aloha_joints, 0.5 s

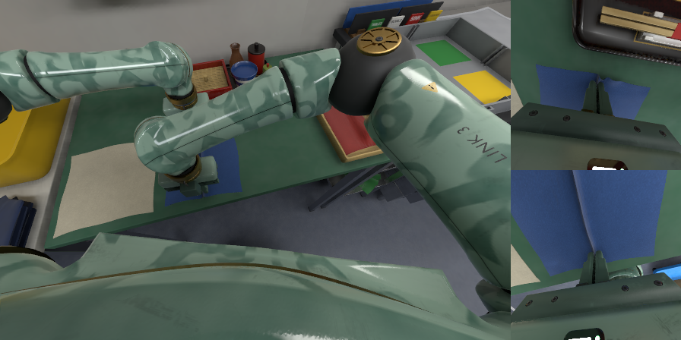R joints 103 -20 -106 92 116 -88 121, 312 159 13, 0 0 -100, 28 -96 0, 2. L joints 95 46 -95 106 111 -97 107, 497 213 13, 0 0 -100, 29 -96 0, 2. Torso joints 228. Base. Head 6 64. Camera 176 6 440, 43 4 -90, 10 -100 0
[1.659, 0.808, -1.661, 1.853, 1.946, -1.699, 1.872, 0.02, 1.803, -0.342, -1.842, 1.600, 2.016, -1.542, 2.111, 0.02, 0.228, 0.000, 0.000, 0.000, 0.098, 1.120]

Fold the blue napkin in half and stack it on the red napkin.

[1.731, 0.819, -1.655, 1.876, 2.034, -1.754, 1.899, 0.00, 1.877, -0.331, -1.787, 1.626, 2.096, -1.574, 2.123, 0.00, 0.228, 0.000, 0.000, 0.000, 0.099, 1.118]
